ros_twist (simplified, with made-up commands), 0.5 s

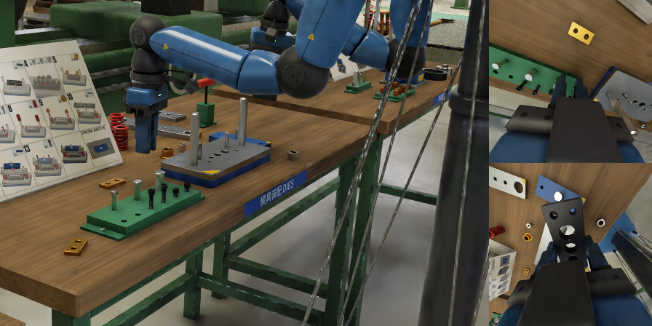R 386 -185 189, 13 -3 -99, -90 -42 -11, 56. L 509 181 102, 0 0 -100, 4 -100 0, 19. Base. Camera -127 1456 529, 30 -90 -30, -94 -33 7

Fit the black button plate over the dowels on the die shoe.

right_twist: {linear: {x: 0.069, y: 0.211, z: -0.028}, angular: {x: 0.15, y: 0.05, z: -0.83}}
right_gripper: {position: 0.046}
left_twist: {linear: {x: 0.000, y: 0.000, z: 0.000}, angular: {x: 0.00, y: 0.00, z: 0.00}}
left_gripper: {position: 0.019}
cmd_vel: {linear: {x: 0.000, y: 0.000}, angular: {z: 0.000}}
